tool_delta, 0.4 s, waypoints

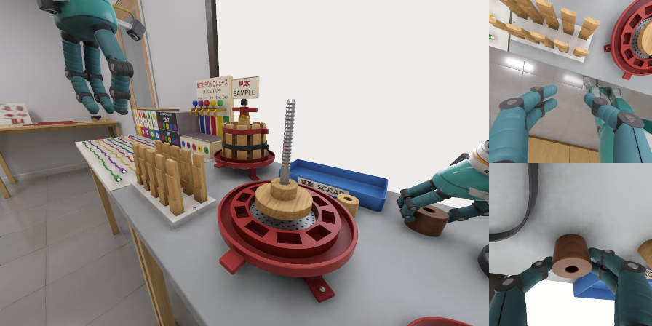R 386 217 284, 13 89 43, -96 0 29, 46, tips 0 -31 145, 12 33 146, -12 32 146. L -211 -1 271, 0 100 0, 89 0 -46, 40, tips 0 29 145, 12 -28 146, -12 -28 146. Base. Head 27 20. Camera 253, 0 34 94, 100 0 0

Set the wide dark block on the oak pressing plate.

R490500481500500500485t500531488i500473492m500476493 L500500500500500500501t500500500i500500500m500500500 B500500500
